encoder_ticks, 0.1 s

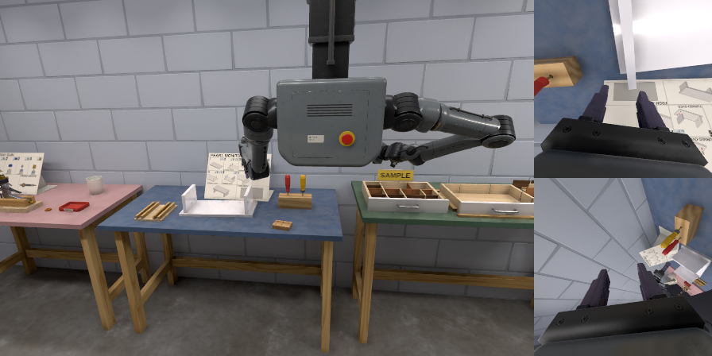R joints 41 77 -82 130 21 -11 3, 480 -178 364, 77 61 -18, -47 36 -81, 50. L joints 33 7 24 69 -21 -96 -17, 608 415 184, 13 -3 -99, 25 97 0, 50. Torso joints 568. Base. Camera -1058 20 748, 93 17 -32, 17 -98 -4
2514,2920,1120,3524,2283,1925,2086,50,2424,2130,2316,2830,1807,955,1849,50,568,0,0,2048

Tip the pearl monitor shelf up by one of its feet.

2514,2920,1120,3524,2282,1925,2087,50,2454,2166,2260,2741,1888,958,1944,50,568,0,0,2048
